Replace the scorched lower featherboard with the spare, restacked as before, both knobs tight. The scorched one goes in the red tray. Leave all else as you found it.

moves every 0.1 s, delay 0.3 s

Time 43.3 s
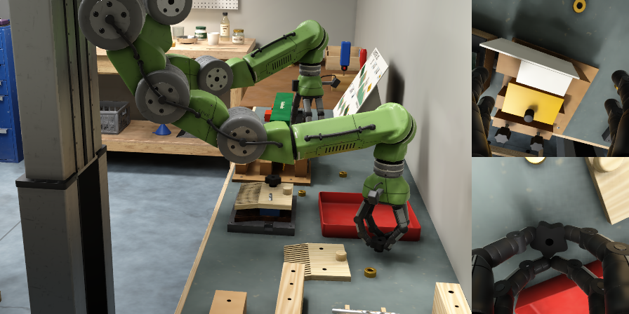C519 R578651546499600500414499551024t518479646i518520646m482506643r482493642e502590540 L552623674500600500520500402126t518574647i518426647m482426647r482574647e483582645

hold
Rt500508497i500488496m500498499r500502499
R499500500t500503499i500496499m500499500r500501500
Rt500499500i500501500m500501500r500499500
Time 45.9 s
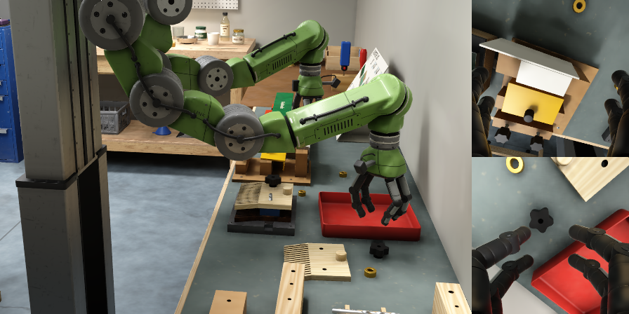C519 R575634550501600500434500575039t518472647i518528647m482528646r482472647e499589542 L552623674500600500520500402126t518574647i518426647m482426647r482574647e483582645

R461498541501544501500
R461499541501544501500
R461499540501544501500
R461499540501544501500
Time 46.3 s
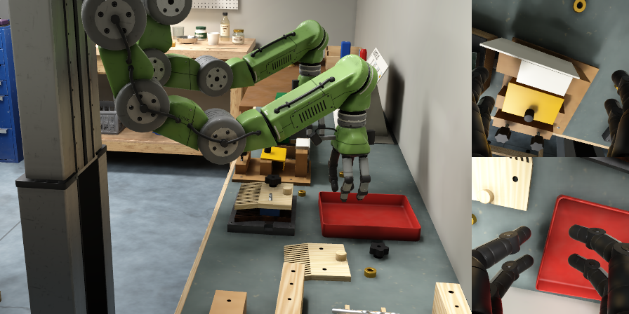C519 R560629566501600500491501600039t518472647i518528647m482528646r482472647e489594548 L551623674500600500520500402126t518574647i518426647m482426647r482574647e483582645

R461499540501543501500
R462500540500542502500
R463501539500541501500
R468503533501536501500
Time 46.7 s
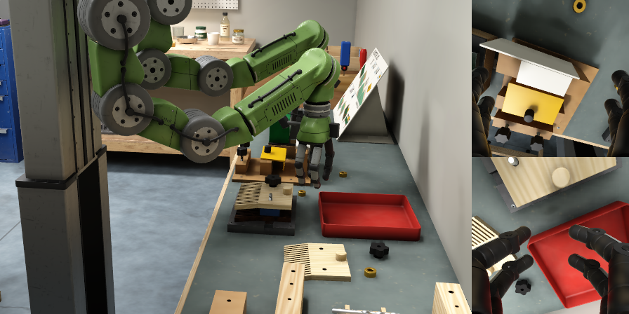C519 R546628582502600500546499589039t518472647i518528647m482528646r482472647e478595552 L552623674500600500520500402126t518574647i518426647m482426647r482574647e483582645

R473506526501530501500
R482513516501521500500
R491518508501513500500
R496518502
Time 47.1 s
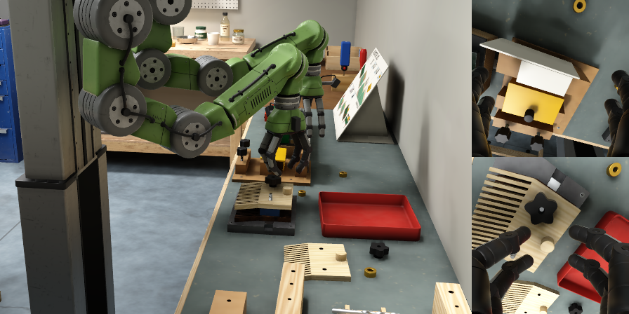C519 R529629600501600499591500541039t518472647i518528647m482528646r482472647e471594557 L552623674500600500520500402126t518574647i518426647m482426647r482574647e483582645

R498514500
R499507499500500500500
hold
Re495482495
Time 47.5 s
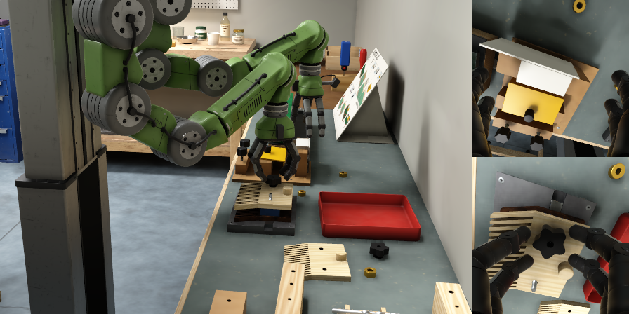C519 R524636605500600500598500519039t518472647i518528647m482528646r482472647e469600558 L552623674500600500520500402126t518574647i518426647m482426647r482574647e483582645

hold
Rt500503500i500497500m500498500r500503500
Rt500508500i500492500m500492500r500508500
Rt500512500i500488500m500489500r500512500
Rt500510500i500489500m500489500r500511500
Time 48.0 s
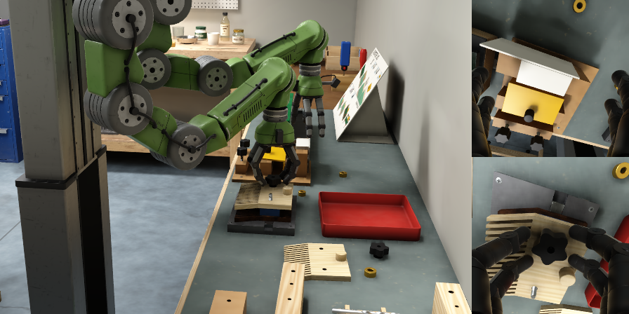C519 R524638605500600500598500519039t518472647i518528647m482528646r482472647e469601558 L552623674500600500520500402126t518574647i518426647m482426647r482574647e483582645

R499500500500499500500t500504499i500494498m500495499r500506498
Rt500513495i500480492m500482493r500519493e500498499
R498500499501499500500t500515494i500476490m500479491r500521491
R498499499501499499500t500515494i500478491m500479491r500522491
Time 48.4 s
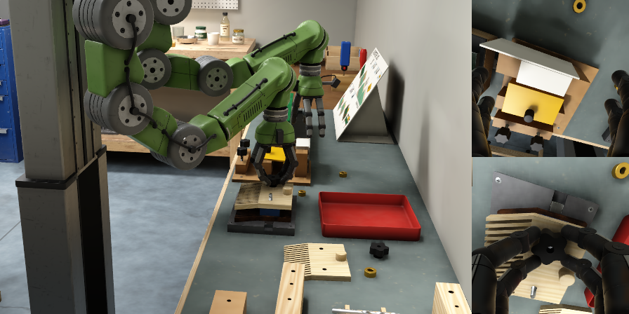C519 R524638605500600500598500519019t518484647i518519647m482518646r482483647e469601558 L552623674500600500520500402126t518574647i518426647m482426647r482574647e483582645

R499498499500496499500i500481492m500482492r500519491
R499498499500477500500t500512495i500482492m500484493r500518492
R499498499500457500500t500510496i500484494m500486495r500516494
R499498499500447500500m500487495
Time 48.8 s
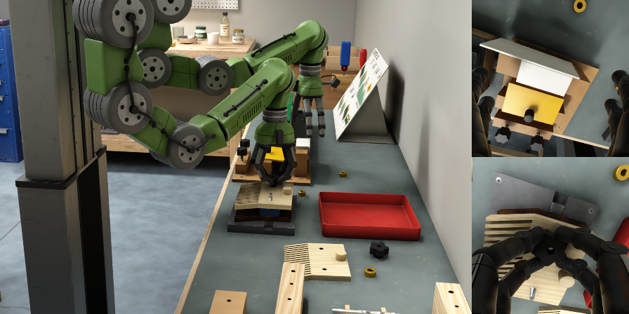C519 R524638605500600500598500522009t519487645i518513645m482513644r482487645e468601558 L552623674500600500520500402126t518574647i518426647m482426647r482574647e483582645

R499498499500444500500i500483493m500486494r500516493
R499499499500444500500
R499499499500444500500i500485494m500487495r500515494
R499499499500444500500t499508497i500487495m500489496r500513495
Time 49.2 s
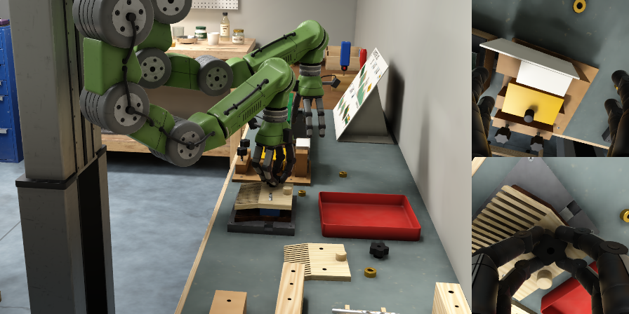C519 R524638605500600500566500575009t519487645i518513646m482513645r482487645e468599557 L552623674500600500520500402126t518574647i518426647m482426647r482574647e483582645

R499499499501444500500t499507497i500488495m500490496r500512495
R499499499501444500500i500489496m500491497r500511496
R499499499500444499500t500506497i500490496m500492497r500510496
R499499499500444499500i500491496r500509496
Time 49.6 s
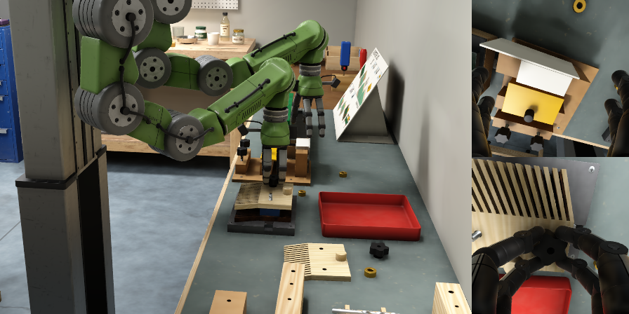C519 R524638605500600500499500600010t519487646i518513646m482513645r482487646e468596557 L552623674500600500520500402126t518574647i518426647m482426647r482574647e483582645

R498499499500444500500t500505498i500491497m500493498
R498499499500444500500m500492497
R499499499500444500500t500507497i500489495m500491496r500511495
R498499499500444500500m500490496r500512495
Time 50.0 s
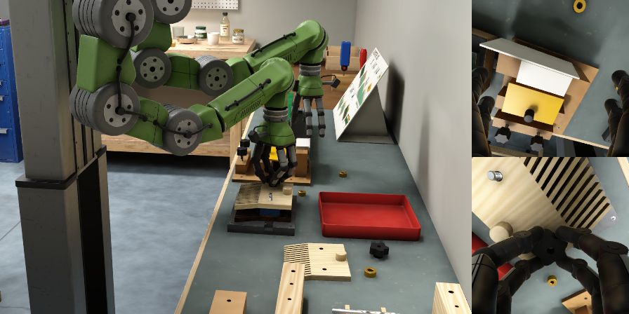C519 R524638605500600500419500558010t519487645i518513646m482514645r482487646e467593556 L552623674500600500520500402126t518574647i518426647m482426647r482574647e483582645

R499499499500444499500t499508497i500488495
R499499499500444499500t499509497m500489496r500513495
R499499498500444500500i500487495r500514495
R499499499500444500500
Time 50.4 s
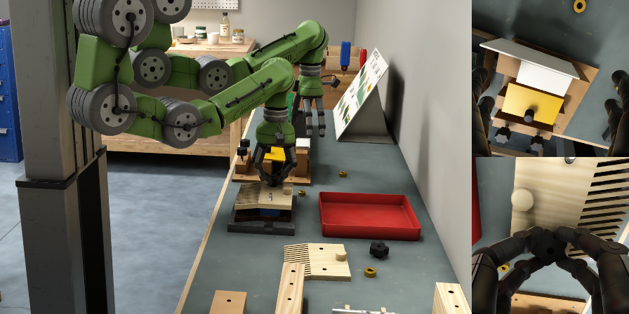C519 R524638605499600500402499479010t519487646i518513645m482513645r482487645e467589556 L552623674500600500520500402126t518574647i518426647m482426647r482574647e483582645

R499499499500444500500t500508497i500488496m500490496r500513495
R499499498500444500500t500507497i500489496m500491497r500511496
R499499498501444500500t500506498i500491497m500493498r500509497
R499499498501444500500t500505498i500492497m500494498r500508497
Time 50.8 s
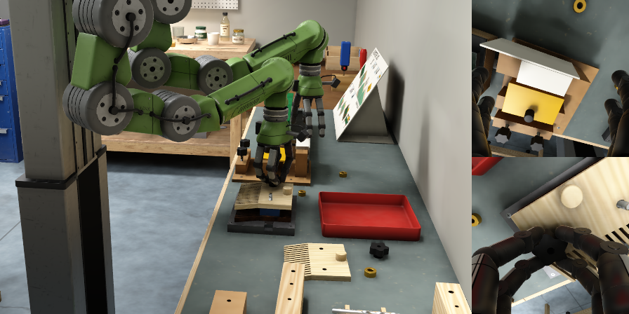C519 R524638606500600499450499413010t518487646i518513646m482513645r482487646e466585555 L552623674500600500520500402126t518574647i518426647m482426647r482574647e483582645

R499499498500448500500t499504498i500493498m500495498r500507497
R499499499500467500500i500495498m500496498r500506497
Rt499504499m501497499r501506498
hold
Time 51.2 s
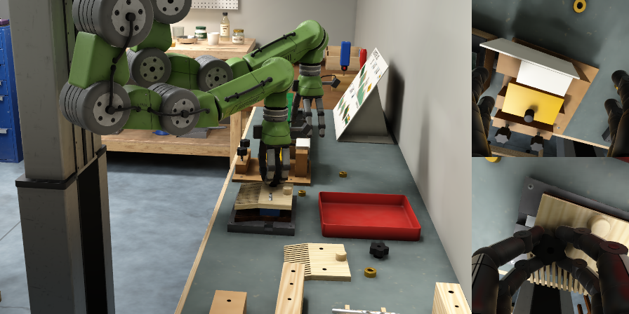C519 R524637605500600500521500402010t519487646i518513646m482514646r482486646e466582555 L552623674500600500520500402126t518574647i518426647m482426647r482574647e483582645

R499499499500500499500r501507498
Rt500504498
Ri501496499m501497499r501505498
Rt500502499i500497500m500498500r500503499
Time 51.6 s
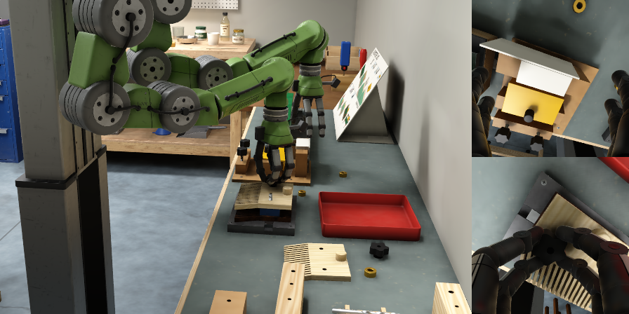C519 R524637605500600500549500413011t518486646i518514646m482514646r482486646e466581555 L552623674500600500520500402126t518574647i518426647m482426647r482574647e483582645

Rt500501500i500499500m500499500r500501500
R499500498500501500500t500499500i500500499m500501500r500499500
Rt500499500i500501500r500499500
R499500499t500498500i500503500m500503500r500498500
R499499499500501500500t500498500i500504500m500504500r500498500
R499499499500505500500t500493500i500508500m500508500r500494500
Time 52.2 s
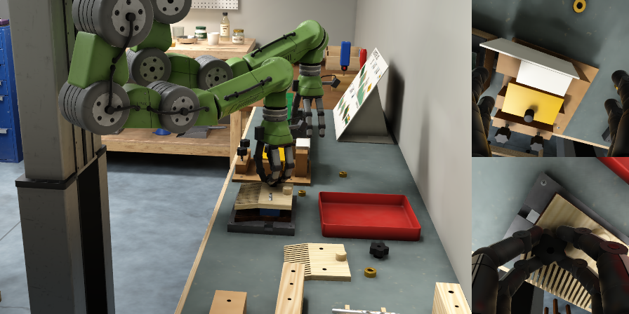C519 R524637605500600500548500412012t519485647i518514646m482514646r482485646e465581555 L552623674500600500520500402126t518574647i518426647m482426647r482574647e483582645

R499499499500523500500t500490500i500514501m500514501r500491500
R499499498500543500500t500492500i500515501m500515501
R498500498500553500500m500508501
R499500499500556500500i500502500m500501500
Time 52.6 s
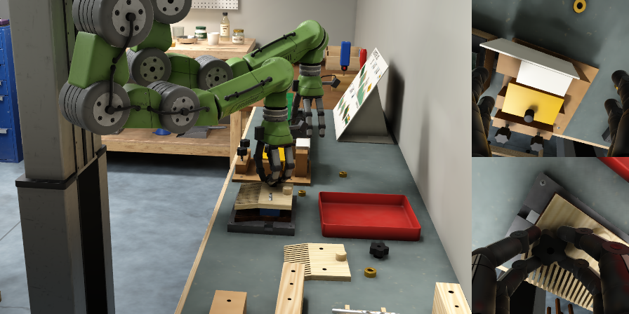C519 R524638606500600500545500411017t519482646i518516645m482516645r482482646e466581555 L552623674500600500520500402126t518574647i518426647m482426647r482574647e483582645

R499499500500556500500i500498500m500497500r500499500
R499499500500556500500i500497500
R498500500500556500500
R499499499500556500500
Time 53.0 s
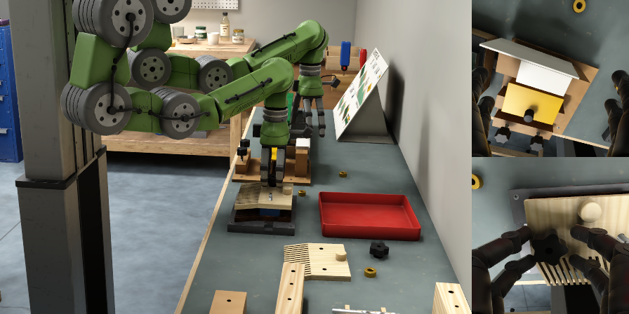C519 R524638605500600500475500403039t519474647i518529646m482529646r482475646e466584555 L552623674500600500520500402126t518574647i518426647m482426647r482574647e483582645

R499499499500556500500i500499500
R499499499500556500500
R499499499500555500500
R499500499500555500500
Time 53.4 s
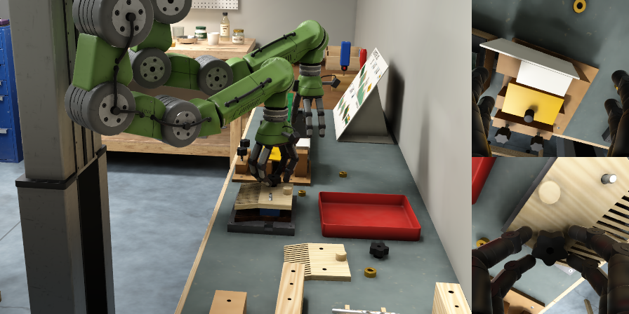C519 R524637605500600500411500454036t519474647i518527646m482526646r482475646e466589556 L552623674500600500520500402126t518574647i518426647m482426647r482574647e483582645

R499500499500556500500
R499499500500556500500
R499499499500556500500
R499500499500556500500
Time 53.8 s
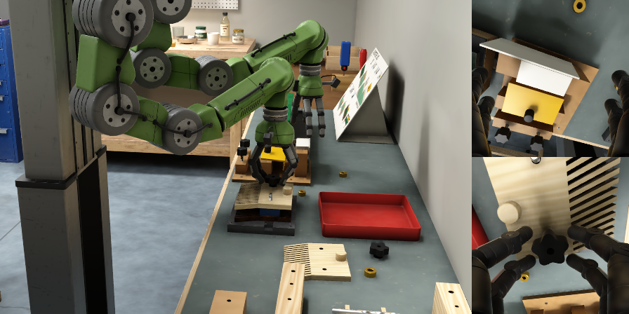C519 R524637605500600500406500535036t519474647i518526646m482526646r482474646e467593556 L552623674500600500520500402126t518574647i518426647m482426647r482574647e483582645

R499500499500556501500
R499499499500555501500
R499499499500556500500e501502501 Le501501500
R498500499500556500500e500500500
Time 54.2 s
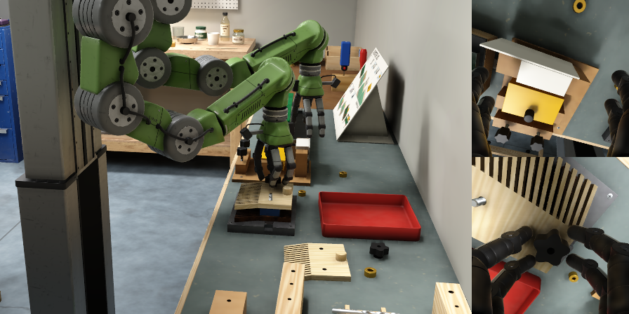C519 R524638605500600500463500593036t519474647i518526646m482526646r482474646e467597557 L552623674500600500520500402126t518574647i518426647m482426647r482574647e483582645

R498500499500555500500e500500500
R499499499500556500500e501501500
R499499500500556499500e501500500
R499499500500552499500
